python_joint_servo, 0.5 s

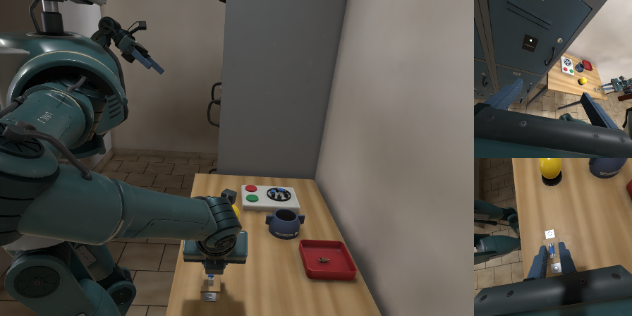R joints 64 106 -97 127 -71 40 -65, 279 -337 919, 21 50 -84, 92 -39 1, 22. L joints -25 56 72 128 -65 89 -1, 308 365 1191, 60 -58 -55, -51 -81 29, 110. Torso joints 444. Base. Camera 67 -835 1386, 40 83 -40, 91 -41 7
right.servo_j([1.124, 1.845, -1.694, 2.221, -1.236, 0.702, -1.130])
right.gripper.move(0.022)
left.servo_j([-0.436, 0.986, 1.252, 2.239, -1.126, 1.558, -0.013])
left.gripper.move(0.110)
torso.move(0.444)
base.move(0.000, 0.000, 0.000)

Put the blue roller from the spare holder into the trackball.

right.servo_j([1.094, 1.819, -1.726, 2.221, -1.275, 0.642, -1.117])
